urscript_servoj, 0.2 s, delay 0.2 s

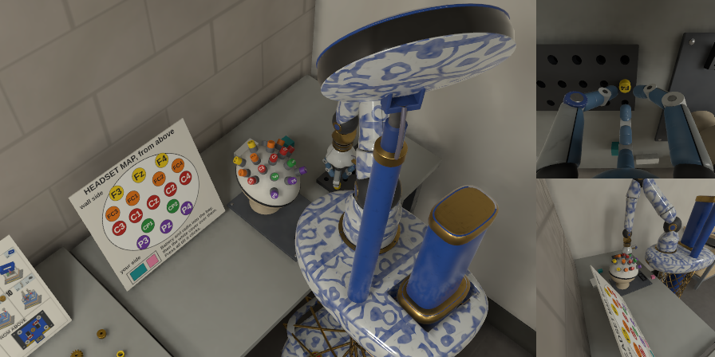R joints 35 38 7 137 -36 7 -62, 323 -143 809, -1 1 -100, 37 93 0, 27, tips 0 -21 146, 19 10 146, -19 11 146. Torso joints 576. Base. Camera -493 748 2331, 49 -37 -79, -61 -79 -1
servoj([0.6121, 0.6665, 0.1184, 2.3894, -0.6326, 0.1212, -1.0845])
rq_move(207)
set_thumb([0.000, -0.021, 0.146])
set_index([0.019, 0.010, 0.146])
set_middle([-0.019, 0.011, 0.146])
set_torso([0.576])
set_base([0.000, 0.000, 0.0000])

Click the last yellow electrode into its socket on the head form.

servoj([0.5745, 0.6892, 0.0798, 2.3855, -0.6387, 0.0926, -1.0698])
set_index([0.018, 0.011, 0.147])
set_middle([-0.018, 0.011, 0.146])
set_base([0.000, 0.000, -0.0004])
